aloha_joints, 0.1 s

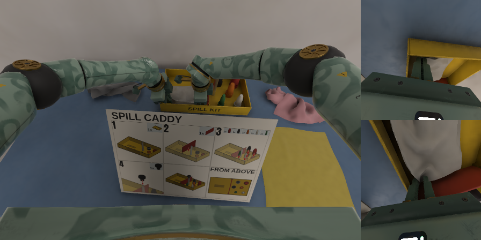R joints 84 6 -119 58 -116 71 -45, 562 -89 41, 17 -12 -98, 98 -7 18, 15. L joints 78 14 -107 59 108 -52 -37, 568 46 40, 17 -31 -93, 98 -7 20, 3. Torso joints 419. Base. Head 0 57. Camera 111 0 593, 54 0 -84, 0 -100 0
[1.370, 0.236, -1.875, 1.036, 1.879, -0.904, -0.654, 0.03, 1.472, 0.099, -2.072, 1.013, -2.016, 1.232, -0.785, 0.14, 0.419, 0.000, 0.000, 0.000, -0.001, 0.998]

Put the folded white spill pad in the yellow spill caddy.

[1.366, 0.232, -1.872, 1.027, 1.880, -0.904, -0.661, 0.16, 1.466, 0.090, -2.070, 0.993, -2.012, 1.230, -0.796, 0.14, 0.419, 0.000, 0.000, 0.000, -0.001, 0.998]
